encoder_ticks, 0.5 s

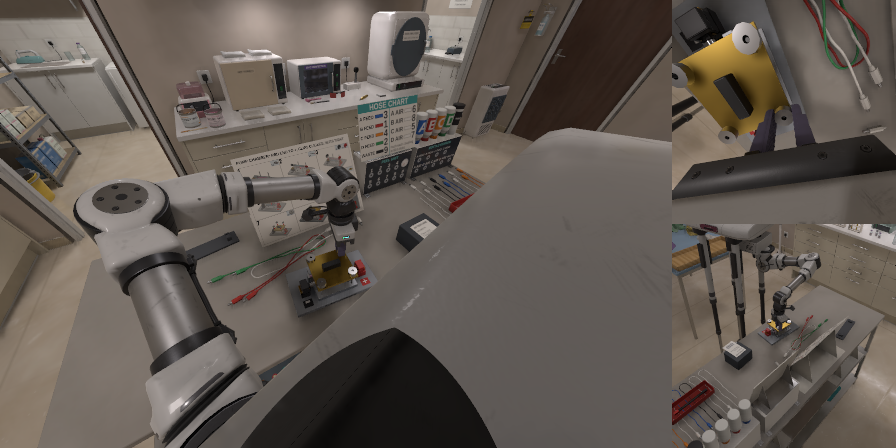R joints -5 108 98 112 76 76 -165, 534 -357 90, 0 0 -100, 87 -49 0, 23. Torso joints 656. Base. Camera 230 -56 601, 53 -49 -69, -68 -73 0
1996,3274,3165,3318,2914,2915,174,23,656,0,0,2048

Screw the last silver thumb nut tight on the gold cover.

1992,3248,3146,3318,2933,2940,538,11,656,0,0,2048
